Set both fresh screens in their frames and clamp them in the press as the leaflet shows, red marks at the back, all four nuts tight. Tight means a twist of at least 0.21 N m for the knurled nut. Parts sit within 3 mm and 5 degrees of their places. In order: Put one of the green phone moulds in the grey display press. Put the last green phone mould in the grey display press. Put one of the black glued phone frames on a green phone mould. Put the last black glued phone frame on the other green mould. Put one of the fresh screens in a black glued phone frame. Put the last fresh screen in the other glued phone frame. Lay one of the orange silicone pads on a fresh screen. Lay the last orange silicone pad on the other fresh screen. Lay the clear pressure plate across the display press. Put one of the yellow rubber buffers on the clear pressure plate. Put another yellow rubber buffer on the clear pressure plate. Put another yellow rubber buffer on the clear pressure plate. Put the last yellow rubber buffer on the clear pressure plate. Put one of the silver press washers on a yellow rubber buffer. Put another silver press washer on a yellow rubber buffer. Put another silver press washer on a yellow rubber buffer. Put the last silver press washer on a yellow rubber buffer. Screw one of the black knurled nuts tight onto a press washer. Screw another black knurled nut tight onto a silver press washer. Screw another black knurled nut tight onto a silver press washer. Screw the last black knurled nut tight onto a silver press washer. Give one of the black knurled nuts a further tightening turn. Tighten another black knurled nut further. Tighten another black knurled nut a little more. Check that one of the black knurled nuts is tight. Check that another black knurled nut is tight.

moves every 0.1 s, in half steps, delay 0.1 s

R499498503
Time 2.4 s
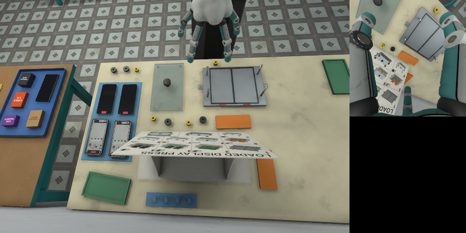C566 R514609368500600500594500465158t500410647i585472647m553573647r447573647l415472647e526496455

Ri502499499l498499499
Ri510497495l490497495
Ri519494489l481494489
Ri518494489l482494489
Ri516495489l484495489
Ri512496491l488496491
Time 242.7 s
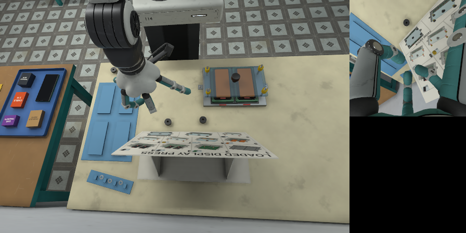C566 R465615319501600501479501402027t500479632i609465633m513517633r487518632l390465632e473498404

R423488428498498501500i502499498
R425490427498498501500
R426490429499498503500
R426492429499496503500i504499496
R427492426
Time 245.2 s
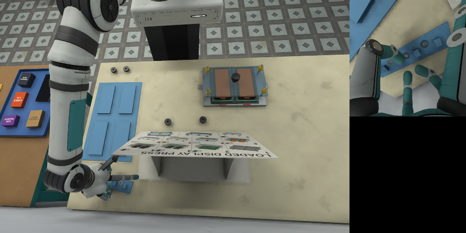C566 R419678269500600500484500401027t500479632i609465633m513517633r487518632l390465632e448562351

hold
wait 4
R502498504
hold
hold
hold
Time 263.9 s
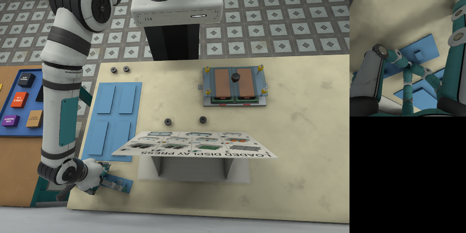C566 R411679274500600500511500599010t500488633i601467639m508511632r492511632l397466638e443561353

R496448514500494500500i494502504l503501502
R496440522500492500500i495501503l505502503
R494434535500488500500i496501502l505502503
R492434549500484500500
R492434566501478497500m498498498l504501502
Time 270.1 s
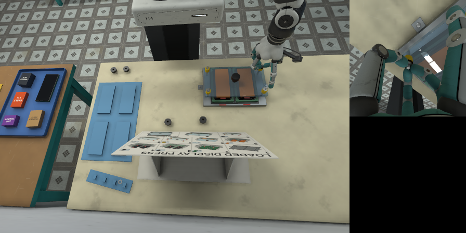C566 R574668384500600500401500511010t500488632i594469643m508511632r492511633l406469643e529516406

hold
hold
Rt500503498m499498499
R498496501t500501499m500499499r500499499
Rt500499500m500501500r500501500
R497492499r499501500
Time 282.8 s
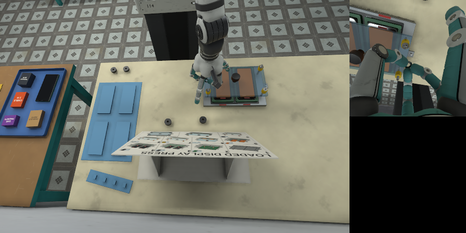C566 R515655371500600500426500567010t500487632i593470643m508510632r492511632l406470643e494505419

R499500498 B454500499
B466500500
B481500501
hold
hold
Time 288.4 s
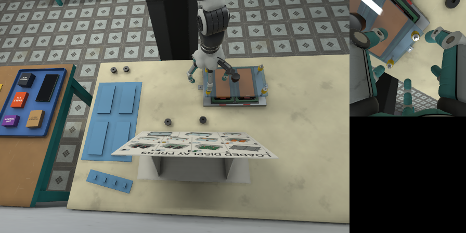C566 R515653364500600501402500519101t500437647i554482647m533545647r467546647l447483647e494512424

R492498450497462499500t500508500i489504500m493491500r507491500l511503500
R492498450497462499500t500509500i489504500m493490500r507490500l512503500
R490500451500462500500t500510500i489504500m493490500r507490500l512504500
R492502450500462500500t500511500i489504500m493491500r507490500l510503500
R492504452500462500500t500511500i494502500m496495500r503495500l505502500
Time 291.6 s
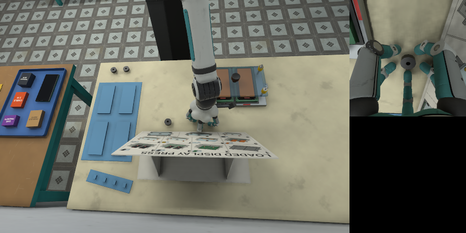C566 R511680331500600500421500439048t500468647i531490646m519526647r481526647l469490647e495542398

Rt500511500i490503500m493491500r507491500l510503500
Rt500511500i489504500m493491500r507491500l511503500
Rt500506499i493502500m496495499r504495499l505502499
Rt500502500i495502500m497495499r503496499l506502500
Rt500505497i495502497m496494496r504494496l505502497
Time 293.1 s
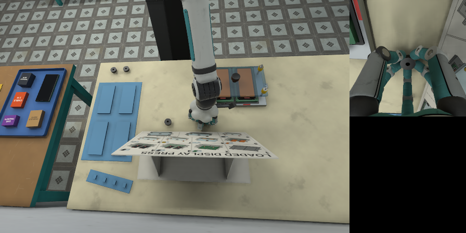C566 R511680331500600501421500439023t500481647i520494646m511516646r488515646l481494646e495542399

R503458505500492500500
R506454508500486500500
R512460514500476500500
R516468517500468500500
R517476518500466500500
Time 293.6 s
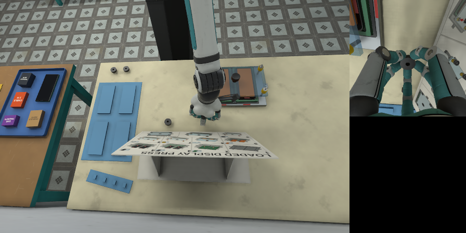C566 R513669333500600500430500428023t500481647i520494646m511516646r488515646l481494646e496534403

R518478517500464500500
R518480517500462500500
R519482519502464499500
R519482519502464499500
R519484519500462500500
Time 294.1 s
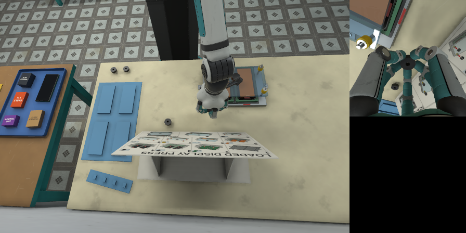C566 R519664337500600501459500409023t500481647i520494646m511516646r488515646l481494646e498530407

R518486520500462500500m491488492r511489492l514503492
R517484518500464500500
R518486517500464500500
R518488517499464498500
R518488517499464498500
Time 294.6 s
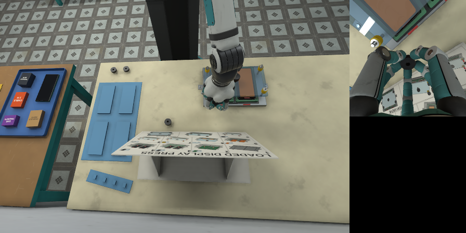C566 R524661342499600500493500400023t500481647i520493646m512516646r489515646l481494646e500526411

R518486520500464500500
R519488519500462500500
R519488519500462500500i485503492l514502493
R519490519502464499500
R519490519502464499500
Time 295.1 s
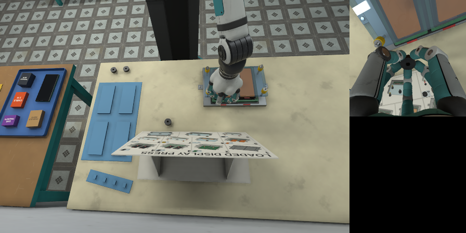C566 R530658346500600500528500404023t500481647i520493646m512516646r489515646l481494646e503523414

R517490518500464500500
R517490518500464500500
R519490519500462500500
R519490519500462500500
R519490519500464500500
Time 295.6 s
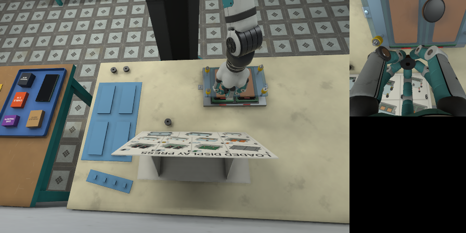C566 R536656351500600500560500420023t500481647i520493646m512516646r489515646l481494646e505521417

R519490519500464500500
R518490517500464500500
R517492518499464498500
R518492520499462498500
R519492519500462500500t500512494i486505493l514501493
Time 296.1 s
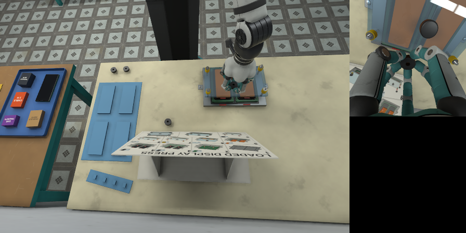C566 R541654356500600500584500445023t500481647i520493646m512516646r489515646l481494646e507519420

R518492517500464500500
R518492517500464500500
R519492519500464500500
R518494520500464500500
R518494520500462500500
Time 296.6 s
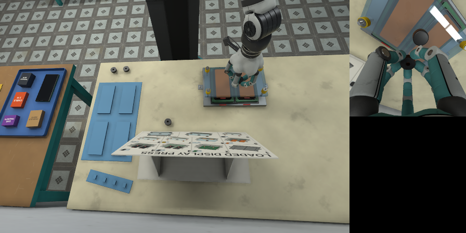C566 R547653360500600500597500478023t500481647i520493646m512516646r489515646l481493646e509518423

R519494519500462500500
R518494517502464499500
R517494518502464499500
R518494520500464500500
R519494519500462500500i485504492m490488492
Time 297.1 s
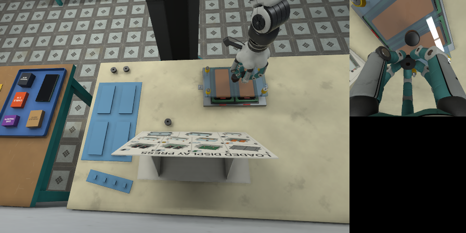C566 R553652366500600500599500516023t500481647i520493646m512516646r489515646l481493646e511517426

R519494519499462498500
R518494517499464498500
R518496517500464500500t500510495i487503494m492490494r510491494l512501495
R519496519500464500500t500509495i489502495m493492495r508493495l509500496
R519496519500464500500
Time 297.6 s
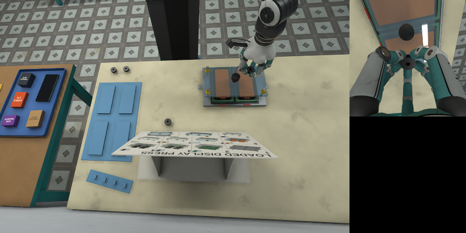C566 R558651370500600500588500547023t500481647i520493646m512516647r489516647l481493646e514517428

R517496518500462500500
R518496517500462500500l510501495
R519498519499464498500
R519498519499464498500t500510495i488503494m492491494r509492494l511501494
R518498520500464500500
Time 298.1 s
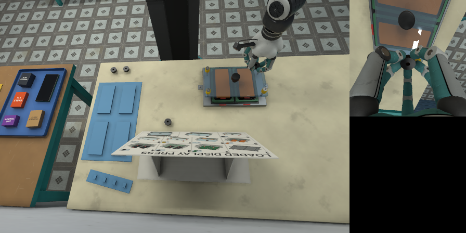C566 R564651375500600500567500575023t500481646i520493646m512516647r488516647l481493646e516516430

R517500518500464500500
R518502517500462500500l511501495
R519502519500462500500
R518504520500464500500
R517506518500464500500
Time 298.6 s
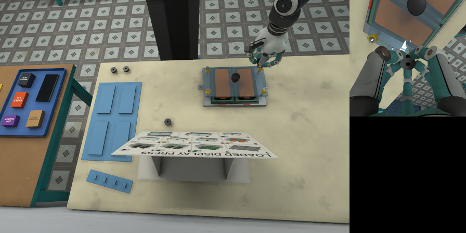C566 R570652380500600500533500594023t500481646i520493646m512516647r489516647l481493646e519517432

R518508517500466500500
R516510517501470497500
R512512514501474497500
R508516511500480500500
R506518508500486500500
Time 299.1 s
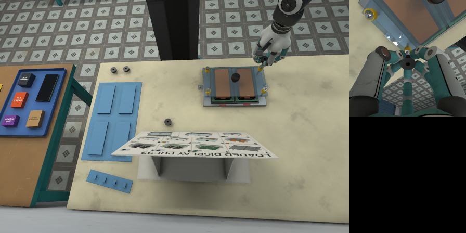C566 R574656383500600500507500600023t500481646i520493646m512516647r489516647l481493646e522519432

R500512504
hold
hold
hold
hold
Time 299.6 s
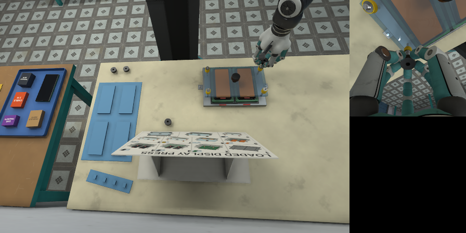C566 R574657384500600500504500600023t500481646i520493646m512516647r489516647l481493646e523520432

hold
R499506503
R498514501
R498514501
R498512501
R497510504
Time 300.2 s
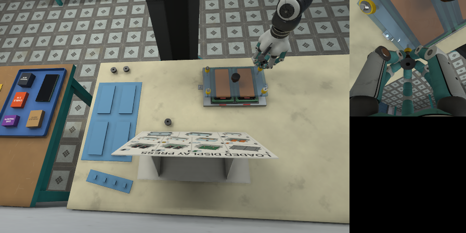C566 R574660383500600500504500600023t500481646i520493646m512516647r489516647l481493646e524522430

R497508504
R498506501
R498506501
hold
Rt500511494i486504492m492489493r510490493l512502494
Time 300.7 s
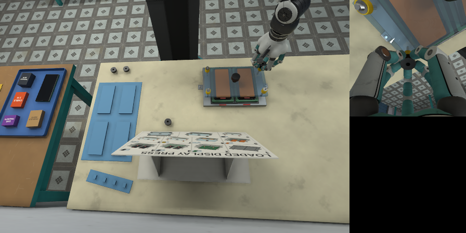C566 R574663384500600500504500600023t500481646i520494646m512516646r489516646l481494646e525523430

Rt500512493i485505491m491488492r510489492l513503493
Rt500512494
Ri484504491m490487492r511488492l514503493
Rt500512494
R497500504498502501500
R497500504498514501500
R497500504500534500500
R497500504500564500500
R497500504500590500500
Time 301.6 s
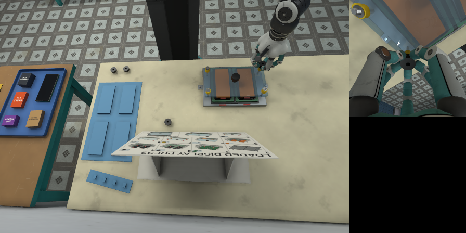C566 R574663384500600500530500595023t500481646i519493646m512516646r489516646l481494646e525523430

R497500504500600500500
R497500504500604500500
R497500504500604500500i484506491m489487491l515502492
R497500504500602500500
R497500504500602500500
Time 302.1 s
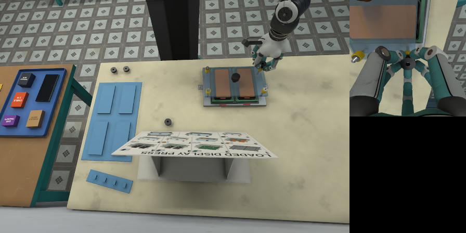C566 R574663384500600500595500530023t500481646i519493646m512516646r489516647l481494646e525523430

R499500503500602500500
R499500503500602500500
R499500503500602500500
R499500503500602500500
R499500503500602500500
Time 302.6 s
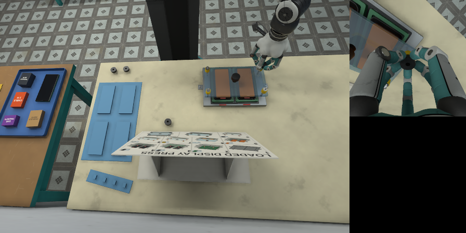C566 R574663384499600500579500438023t500481646i519494646m511516646r489515647l481494646e525523430

R499500503499602498500
R499500503499604498500
R499500503502604499500
R499500503502602499500t501513493i484504491r512487491l515501492
R499500503500602500500
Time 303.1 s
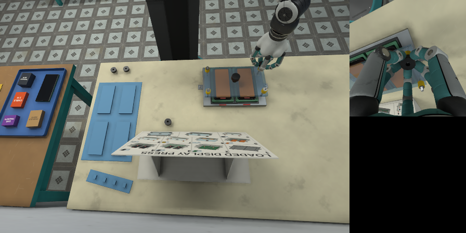C566 R574663384500600501503501400023t500481646i519494646m511516646r488516647l481494646e525523430

R499500503500602500500
R499500503500602500500
R499500503500602500500
R499500503499602498500l515501493
R498500501499602498500m489487491
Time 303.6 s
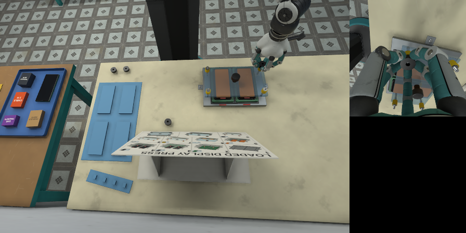C566 R574663384500600501420500440023t500481646i519493646m511516646r489516647l481494646e525523430

R498500501500602500500
R499500503500602500500
R499500503500602500500
R499500503500596500500
R498500501500560500500
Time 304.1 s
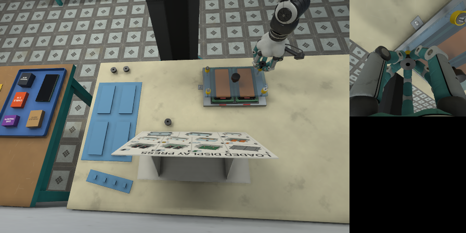C566 R574663384500600500405500532023t500481646i519493646m511516646r489515647l481494646e525523430

R498500501500522500500
hold
hold
R499500503500496500500t500510495i488504494m492490494r509490493l511501495
R499500503500488500500t500503498i496501498m497497498r503497498l504501498
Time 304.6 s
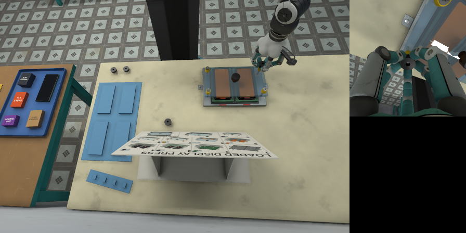C566 R574663384500600501412500548023t500481646i519493646m511516646r488515647l481493646e525523430

R499500503499462498500t500499500i500499500m500501500r500501500l499500500
R496500502499436498500i500499500
R496500502498414501500t500499500i500499500m501500500r500501500
R499500503498400501500t500499500i501499500m501500500l499499500
R499500503500396500500t500497500i503499500m502502500r499502500l497499500
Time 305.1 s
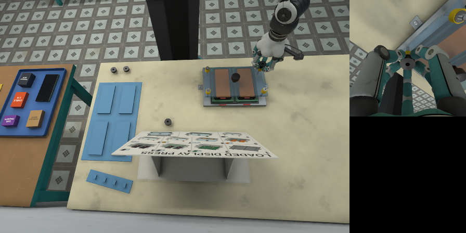C566 R574663384500600500400500497027t500479646i521493646m512518647r487517647l480493646e525523430

R498498501502396499500t500494500i505499500m504505499r497506499l495498500
R498498501500398500500m504505499l496499500
R496498502500398500500t500497500m503503500r498503500
R497498504500396500500i501500500m501501500
R498498501500396500500l499500500
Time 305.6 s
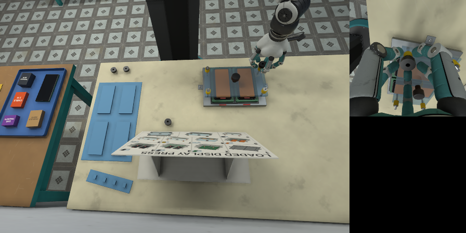C566 R574663384500600500446500416039t500473646i526492646m516523646r484522646l475492646e525523430

R498498501500398500500
R498498501500398500500
R499498503500398500500
R499496503500398500500
R498496501500396500500
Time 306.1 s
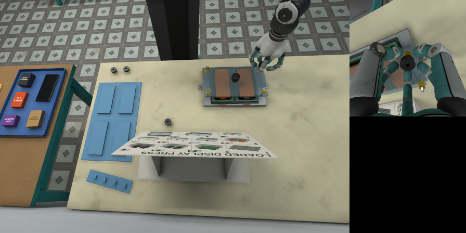C566 R574663384499600500539500408039t500473646i526492646m516523646r484522647l475492646e525523430

R496498502500396500500
R496498502500398500500
R499498503500398500500
R499498503500398500500
R499498503500398500500
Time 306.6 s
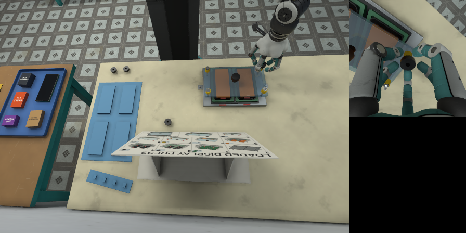C566 R574663384500600500598500481039t500473646i526492646m516523646r484522647l475492646e525523430

R498498501500396500500
R498498501500396500500
R496498502500398500500
R496498502500398500500
R499498503500398500500
